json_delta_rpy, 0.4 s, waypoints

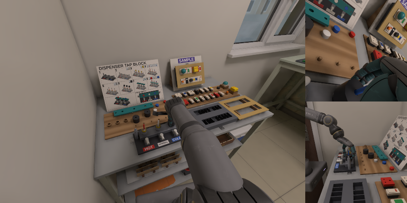R 421 -40 73, -1 0 -100, 88 -47 -1, 42, tips 13 12 104, 18 66 106, 3 66 106. Camera 24 142 538, 77 -15 -62, -20 -98 0

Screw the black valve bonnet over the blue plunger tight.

{"arm": {"position": {"x": -0.8, "y": -1.1, "z": 0.3}, "rotation": {"roll": 0.0, "pitch": -0.2, "yaw": 51.2}, "grip": 0.56, "thumb": {"thumb_x": 0.1, "thumb_y": -1.8, "thumb_z": 0.0}, "index": {"index_x": 0.0, "index_y": 2.0, "index_z": 0.0}, "middle": {"middle_x": 0.0, "middle_y": 2.0, "middle_z": 0.0}}}
